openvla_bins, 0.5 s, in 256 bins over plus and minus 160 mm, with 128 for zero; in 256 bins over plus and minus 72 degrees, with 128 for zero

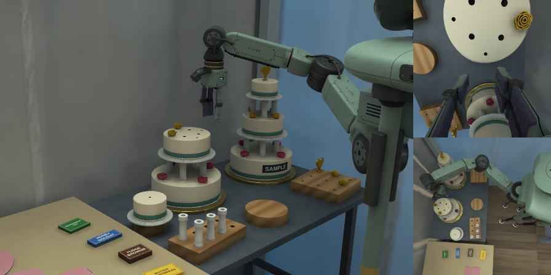R 19 -83 1766, -3 95 31, -60 -26 76, 42. Base. Camera 727, 2 -96 -30

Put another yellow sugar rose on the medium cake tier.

217 168 142 128 128 128 90 128 128 128
